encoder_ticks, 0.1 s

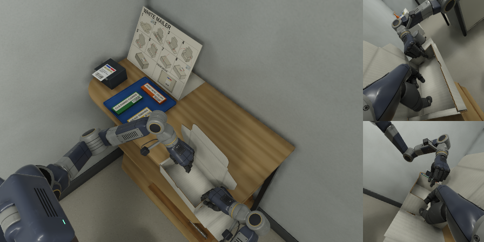R joints 34 53 -40 64 100 -97 -63, 515 -123 884, -15 49 -86, 10 87 48, 0, tips 14 44 122, 16 56 125, 6 45 63, -10 43 55, -22 42 51. L joints 21 72 -54 78 79 -87 -40, 539 32 930, 13 4 -99, -10 99 3, 25, tips 15 -19 124, 15 -75 126, 6 -44 75, -10 -40 66, -22 -39 59. Torso joints 476. Base. Camera 138 -393 2019, 41 43 -80, 73 -68 0
2431,2652,1597,2776,3181,944,1326,0,14,44,122,16,56,125,6,45,63,-10,43,55,-22,42,51,2292,2862,1431,2932,2945,1063,1592,25,15,-19,124,15,-75,126,6,-44,75,-10,-40,66,-22,-39,59,476,0,0,2048

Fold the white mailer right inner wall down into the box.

2430,2648,1595,2769,3180,941,1323,0,20,71,108,22,25,108,6,45,62,-11,42,56,-22,42,51,2290,2824,1401,2936,2919,1107,1581,25,15,-18,124,15,-75,126,6,-44,75,-10,-40,66,-21,-39,59,476,0,0,2048
